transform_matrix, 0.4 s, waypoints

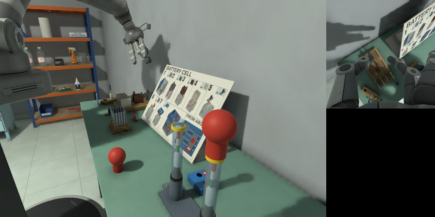R 641 -141 280, 17 -46 -87, -91 -41 4, 38, tips 0 -31 176, 30 125 157, 0 29 178, -30 125 157. Base. Camera -170 -787 400, 77 52 -37, 56 -83 1
matrix: 0.378 -0.910 0.173 0.641 -0.784 -0.414 -0.462 -0.141 0.492 0.039 -0.870 0.280; gripper: 0.038; thumb: 0.000 -0.031 0.176; index: 0.030 0.125 0.157; middle: 0.000 0.029 0.178; ring: -0.030 0.125 0.157
base: 0.000 0.000 0.000

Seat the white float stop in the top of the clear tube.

matrix: 0.350 -0.922 0.165 0.724 -0.792 -0.385 -0.474 -0.062 0.500 0.036 -0.865 0.187; thumb: 0.000 -0.032 0.176; middle: 0.000 0.030 0.178; ring: -0.030 0.124 0.158
